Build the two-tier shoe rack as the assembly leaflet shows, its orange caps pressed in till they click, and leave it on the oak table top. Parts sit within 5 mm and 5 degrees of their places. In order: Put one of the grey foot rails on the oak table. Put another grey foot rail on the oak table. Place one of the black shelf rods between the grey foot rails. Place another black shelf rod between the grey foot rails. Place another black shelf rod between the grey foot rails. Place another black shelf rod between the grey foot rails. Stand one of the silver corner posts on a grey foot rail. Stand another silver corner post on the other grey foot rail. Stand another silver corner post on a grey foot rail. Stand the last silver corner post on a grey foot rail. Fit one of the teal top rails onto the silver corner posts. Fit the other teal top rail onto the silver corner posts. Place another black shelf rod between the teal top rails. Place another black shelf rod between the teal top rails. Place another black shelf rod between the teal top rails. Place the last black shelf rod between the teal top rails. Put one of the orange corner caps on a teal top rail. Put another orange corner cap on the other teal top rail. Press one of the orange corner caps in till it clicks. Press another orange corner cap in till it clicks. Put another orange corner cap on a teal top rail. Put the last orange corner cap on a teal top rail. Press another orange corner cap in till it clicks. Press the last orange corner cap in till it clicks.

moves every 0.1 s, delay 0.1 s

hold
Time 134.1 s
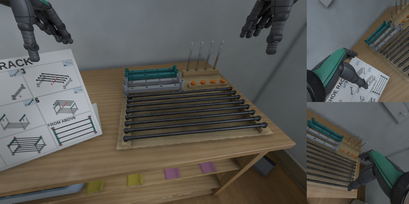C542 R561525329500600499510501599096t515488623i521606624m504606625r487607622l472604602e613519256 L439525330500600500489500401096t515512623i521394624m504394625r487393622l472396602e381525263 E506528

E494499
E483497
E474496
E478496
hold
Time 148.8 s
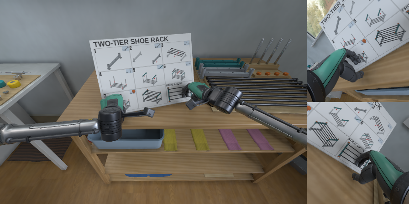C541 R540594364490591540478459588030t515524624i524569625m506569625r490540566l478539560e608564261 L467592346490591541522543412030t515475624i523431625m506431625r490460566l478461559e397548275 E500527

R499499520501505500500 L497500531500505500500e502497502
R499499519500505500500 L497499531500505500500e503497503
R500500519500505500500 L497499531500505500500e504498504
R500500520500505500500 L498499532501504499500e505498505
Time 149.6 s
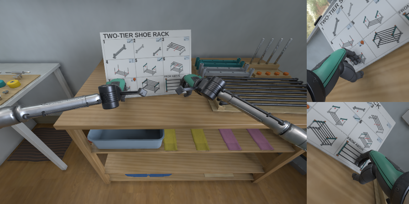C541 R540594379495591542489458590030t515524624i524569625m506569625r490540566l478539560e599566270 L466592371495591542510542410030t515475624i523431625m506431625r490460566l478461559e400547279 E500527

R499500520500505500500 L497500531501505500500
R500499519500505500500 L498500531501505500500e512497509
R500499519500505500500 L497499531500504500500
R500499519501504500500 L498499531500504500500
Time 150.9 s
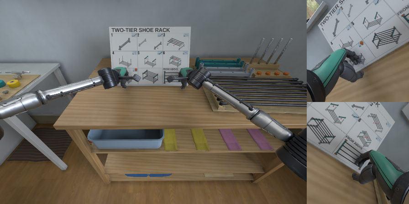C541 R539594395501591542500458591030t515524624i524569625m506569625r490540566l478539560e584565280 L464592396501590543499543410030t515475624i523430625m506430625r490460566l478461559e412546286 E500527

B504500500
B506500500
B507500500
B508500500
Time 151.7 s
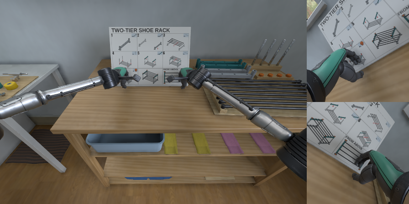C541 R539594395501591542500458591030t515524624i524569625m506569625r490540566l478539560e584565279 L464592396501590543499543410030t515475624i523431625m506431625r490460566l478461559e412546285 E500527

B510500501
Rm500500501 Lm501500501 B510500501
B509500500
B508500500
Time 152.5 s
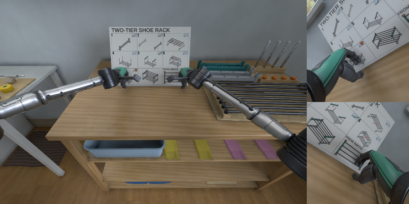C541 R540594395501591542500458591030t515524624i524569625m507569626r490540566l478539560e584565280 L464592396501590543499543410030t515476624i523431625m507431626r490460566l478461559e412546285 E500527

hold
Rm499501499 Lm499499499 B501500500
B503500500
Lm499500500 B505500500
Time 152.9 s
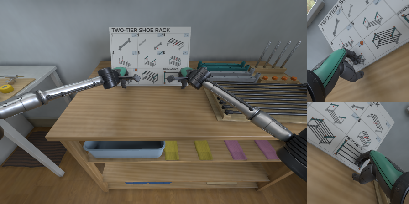C541 R540594395501591542500458591030t515524624i524569625m506570625r490540566l478539560e584565280 L464592396501590543499543410030t515476624i523430625m506430625r490460566l478461559e412546286 E500527

Lm500501500 B507500500
Rm501500501 B509500500
Lm501500500 B510500500
Lm501500501 B510500500
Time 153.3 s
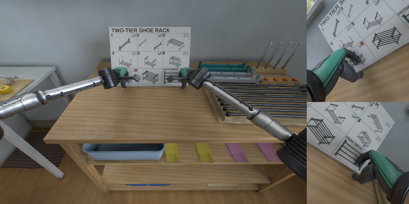C541 R539594395501591542500458591030t515524624i524569625m506570625r490540566l478539560e584565279 L464592396501590543499543410030t515476624i523431625m506431625r490460566l478461559e412546285 E500527

Li501500500 B510500500
B510500500
B509500500
Lm499499500 B508500500
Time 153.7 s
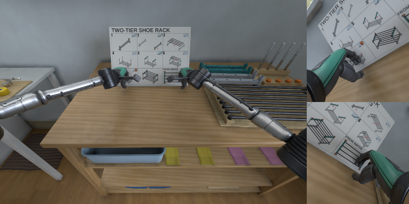C541 R540594395501591542500458591030t515524624i524569625m507569625r490540566l478539560e584565279 L464592396501590543499543410030t515476624i524431625m507431626r490460566l478461559e412546285 E500527

B507500500
B506500500
B504500500
hold
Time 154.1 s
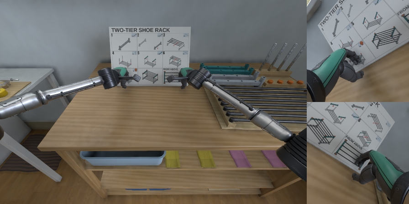C541 R539594395501591542500458591030t515524624i524569625m507569625r490540566l478539560e584565279 L464592396501590543499543410030t515476624i524431625m506431626r490460566l478461559e412546285 E500527

hold
hold
hold
hold
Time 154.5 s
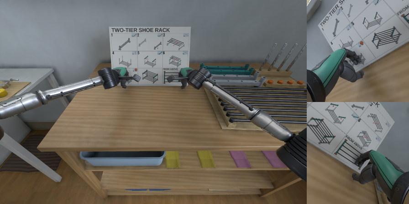C541 R540594395501591542500458591030t515524624i524569625m507569625r490540566l478539560e584565280 L464592396501590543499543410030t515476624i524431625m506430626r490460566l478461559e412546286 E500527

R500492489 L500492489
R500483478 L500483478
R502478471 L498477472
R504477469499500500500 L495476469499500500500
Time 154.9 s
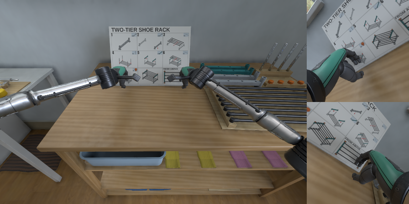C541 R539590389501591542500458591030t515524624i524569625m507569625r490540566l478539560e587565278 L464588390501590543499543410030t515476624i524431625m506430626r490460566l478461559e408545284 E500527

R510475465497500500500 L489475465497500500500e472485482
R516472460495500500500 L483472460495500500500e469482477
R519470455494500500500 L480470456494500500500e468482473
R520468454494500500500 L479468455494500500500e470483471
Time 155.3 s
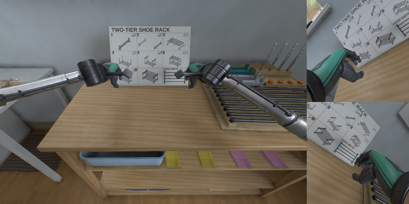C541 R545577371501593538500462593030t515524624i524569625m507569625r490540566l478539560e601562269 L458575373501592539500539408030t515476624i524431625m506430626r490460566l478461559e393538273 E500527

R520469454494500500500e530481479 L479469455494500501500e473485469
R521469455494500500500e528478477 L479469455494501501500e475486468
R521469455494500500500 L479469455494501500500
R519470456494500500500 L480470456494500500500
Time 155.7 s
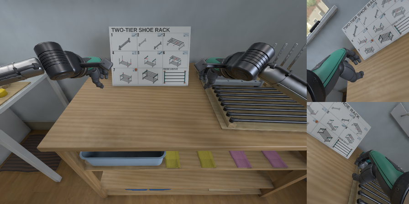C541 R553565352501595531501469595030t515524624i524569625m507569625r490540566l478539560e613554260 L449563354501595532499532405030t515476624i524431625m506430626r490460566l478461559e382533260 E500527

R516474463495500500500 L483475463495500500500
R513481473496500500500 L487481473496500501500
R507490485497500500500 L493490486497500500500
L498496495498500500500
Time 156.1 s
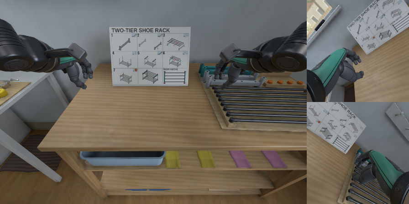C541 R558557341501596527501473596030t515524624i524569625m507569625r490540566l478539560e618549254 L444555342500596528498528404030t515476624i524431625m506430626r490460566l478461559e378531252 E500527

hold
hold
hold
L500499500
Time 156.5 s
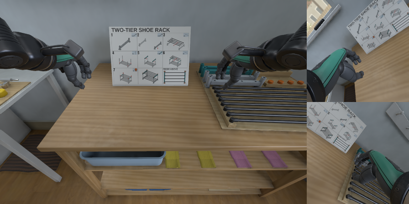C541 R558557340501597525501475597030t515524624i524569625m507569625r490540566l478539560e619548253 L443555342500596526499526404030t515476624i524431625m506430626r490460566l478461559e378531251 E500527

hold
hold
hold
B501496500
B503490500
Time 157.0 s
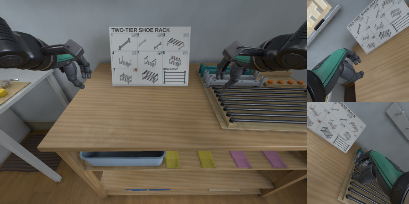C541 R558557340501597525501475597030t515524624i524569625m507569625r490540566l478539560e619548253 L443555342501596526499526404030t515476624i524431625m506430626r490460566l478461559e378531251 E500527

R502500500 B505481500
B507474500
B509466500
B511460500
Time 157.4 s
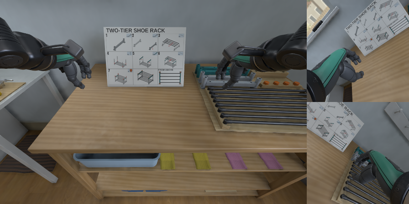C541 R559556340501597526501474597030t515524624i524569625m507569625r490540566l478539560e619548253 L444555342501596526499526404030t515476624i524431625m506430626r490460566l478461559e378531251 E500527

B512453500
B514448500
B515442499
B516438499
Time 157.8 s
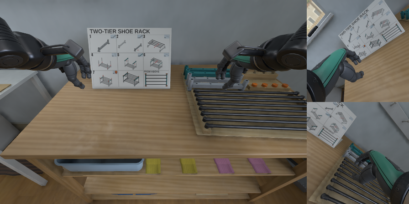C541 R559556340501597526501474597030t515524624i524569625m507569625r490540566l478539560e616549252 L443555342501596526499526404030t515476624i524431625m506430626r490460566l478461559e375531251 E500527

B517434500
B519432500
B519430500
B519429499
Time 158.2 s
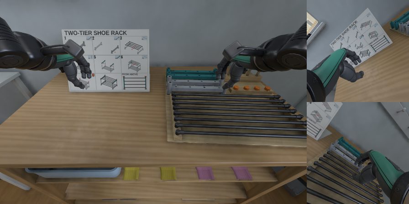C541 R559557340501597525501474597030t515524624i524569625m507569625r490540566l478539560e619548253 L443555342501596526499526404030t515476624i524431625m506430626r490460566l478461559e378531251 E500527

B519428500
B519429500
B518430500
B518433499
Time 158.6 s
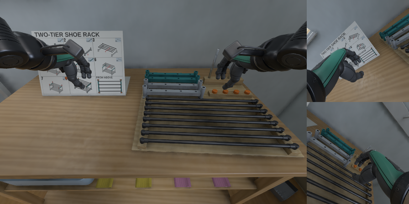C541 R558557340501597525501475597030t515524624i524569625m507569625r490540566l478539560e615548252 L443555342500596526499526404030t515476624i524431625m506430626r490460566l478461559e374531250 E500527

B517436499
B516440500
B515444500
B513450500
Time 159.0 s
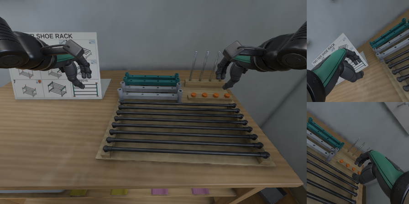C541 R558557340501597525501475597030t515524624i524569625m507569625r490540566l478539560e615548252 L443555342500596526498526404030t515476624i524431625m506430626r490460566l478461559e374531251 E500527

B512456499
B510463500
B508469500
B506477500
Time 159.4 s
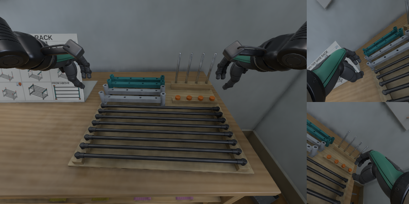C541 R558557340501597525501475597030t515524624i524569625m507569625r490540566l478539560e616548252 L443555342500596526498526404030t515476624i524431625m506430626r490460566l478461559e375531251 E500527

B504485500
B502493500
hold
hold
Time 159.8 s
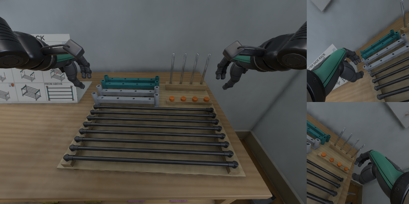C541 R558557340501597525501475597030t515524624i524569625m507569625r490540566l478539560e618548253 L443555342500596526498526404030t515476624i524431625m506430626r490460566l478461559e377531251 E500527

hold
hold
L510506506499500500500
L520512513497501500500
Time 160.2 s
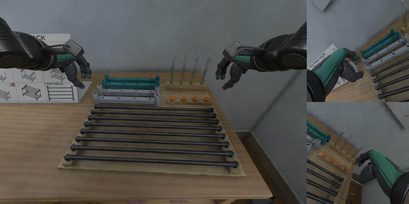C541 R559557340501597526501474597030t515524624i524569625m507569625r490540566l478539560e619548253 L445556343501597526499526403030t515476624i524431625m506430626r490460566l478461559e378531253 E500527

L529519519495502500500
L534522523495502500500
L536524524495501500500
L536523524495501500500e529502535
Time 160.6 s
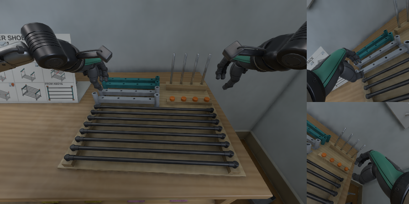C541 R559557340501597525501475597030t515524624i524569625m507569625r490540566l478539560e619548253 L458565351501598518496518402030t515476624i524431625m506430626r490460566l478461559e388532267 E500527

L535524522495502500500e529503531
L531525520496502500500e527505526
L520526512
L508523505
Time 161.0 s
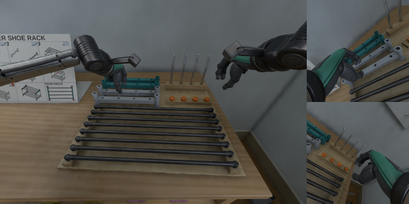C541 R558557340501597525501475597030t515524624i524569625m507569625r490540566l478539560e618548253 L470574358501599512494512401030t515476624i524431625m506430626r490460566l478461559e397533277 E500527

L501514500
hold
hold
hold
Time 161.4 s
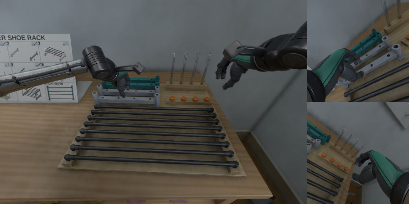C541 R558556340501597526501474597030t515524624i524569625m507569625r490540566l478539560e619548253 L471579359501599513494513401030t515476624i524431625m506430626r490460566l478461559e399536278 E500527

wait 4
L499499500
hold
hold
hold
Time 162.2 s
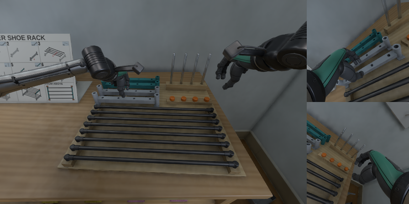C541 R559556340501597525501475597030t515524624i524569625m507569625r490540566l478539560e619548253 L471579359501599513494513401030t515476624i524431625m506430626r490460566l478461559e398536278 E500527

L500508500
L501517500
L501521499499500500500
L500518500t500498500i500503500m500503499
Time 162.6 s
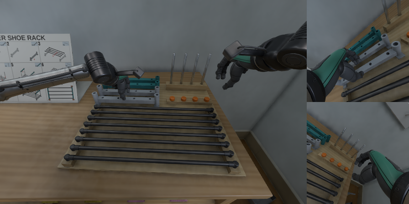C541 R559556340501597525501475597030t515524624i524569625m507569625r490540566l478539560e619548253 L471583359501599512494512401030t515476624i524431625m506430626r490460566l478461559e399537278 E500527

L500516500t500496500i500505500m500506499
L500513500i500505500m500505500
L500508499t500497500i499505500m500504500
Lt500497500i499504500m500504500
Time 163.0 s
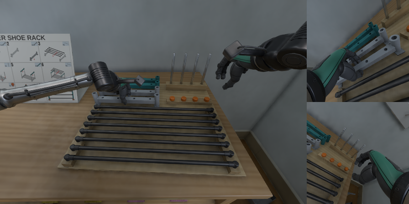C541 R559556340501597525501475597030t515524624i524569625m507569625r490540566l478539560e619548253 L471590359501599512494512401021t515472624i524436625m506436625r490460566l478461559e399541278 E500527

Lt500499500i500501500
Lt500497499i500502499m500501499
Lt500492498i500503499m500502499r500500497l501500498
Lt501489497i499505498m500504498
Lr500500497l501500497
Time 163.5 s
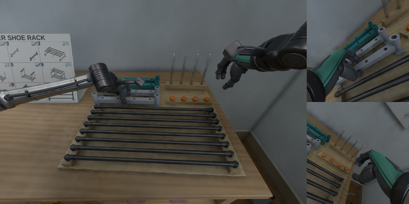C541 R559556340501597525501475597030t515524624i524569625m507569625r490540566l478539560e619548253 L471590359501599512494512401019t515471624i524437625m506437625r490460564l479461558e399541278 E500527

Li499506498m500505498r500500497
L500498500i499506499r500500497l501500498
L500490500r500500497l500500498e500493500
L500479500r500500497l500500498e499489500
L500467500e499486500
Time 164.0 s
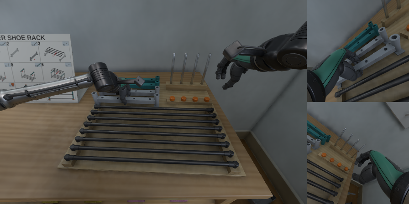C541 R558557340501597525501475597030t515524624i524569625m507569625r490540566l478539560e619548253 L471589359501599512494512401018t515471624i524438625m506438625r490460561l479461555e399540278 E500527

L500462498500502500500r500499497l500499498e498486499
L500465495500508500500
L500476491500515500500
L500488489500519500500r500499499l500499499
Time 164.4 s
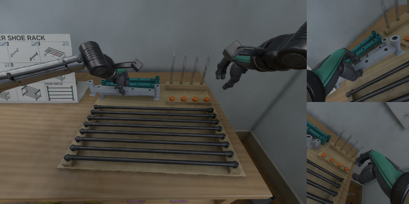C541 R558557340501597525501475597030t515524624i524569625m507569625r490540566l478539560e618548253 L471575358502599512490512401018t515471624i524438626m506438625r490459557l479460553e397534277 E500527

L500495488500520500500
L500498488500520500500
L500498488500520500500r499499499l500499499
L499498488500520500500
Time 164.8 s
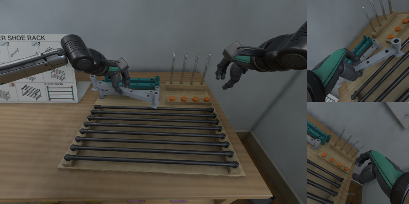C541 R559557340501597525501475597030t515524624i524569625m507569625r490540566l478539560e619548253 L471572353505599512462512408018t515471624i523438626m506438625r490459557l478459552e392534273 E500527

L500498489500520500500
L500498489500520499500
L500498488500520500500e495500494
L499498489500520500500e496499495
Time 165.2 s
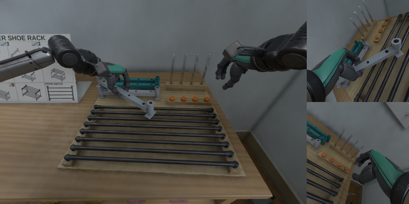C541 R559557340501597525501475597030t515524624i524569625m507569625r490540566l478539560e619548253 L471571349508599510438513423018t515471624i523438626m506438625r490458556l478458551e389536269 E500527

L500498489500520500500
L500498488500520500500
L500498488499520500500
L500498489499520500500
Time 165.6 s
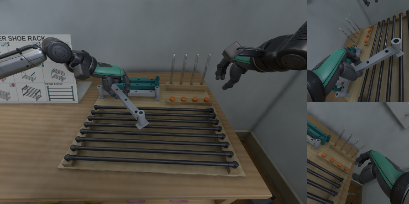C541 R559557340501597525501475597030t515524624i524569625m507569625r490540566l478539560e619549253 L471571343510599507416513447018t515471624i523438626m506438625r490458556l478458551e388537268 E500527

L500498489500520500500
L500498488500520500500
L500498488500520500500
L500498489500520500500
